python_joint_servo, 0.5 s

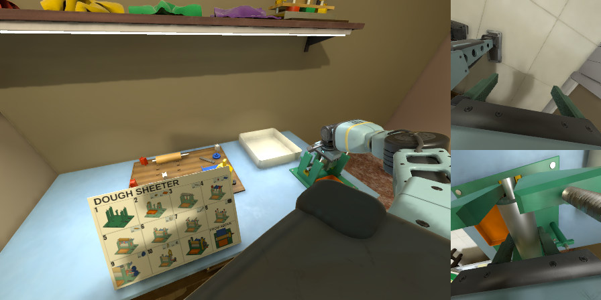R joints 87 82 -101 52 92 -66 -102, 307 -802 914, -5 -20 -98, 96 -27 1, 48. L joints -6 16 -26 40 -160 18 -170, 14 323 417, -1 0 -100, 2 100 0, 110. Torso joints 501. Base. Camera 108 -50 1441, 67 -46 -59, -57 -82 0
right.servo_j([1.527, 1.437, -1.763, 0.911, 1.603, -1.148, -1.779])
right.gripper.move(0.048)
left.servo_j([-0.101, 0.273, -0.457, 0.693, -2.798, 0.321, -2.968])
left.gripper.move(0.110)
torso.move(0.501)
base.move(0.000, 0.000, 0.000)

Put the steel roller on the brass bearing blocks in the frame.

right.servo_j([1.496, 1.422, -1.768, 0.894, 1.623, -1.120, -1.781])
right.gripper.move(0.038)
left.servo_j([-0.099, 0.273, -0.460, 0.688, -2.792, 0.318, -2.971])
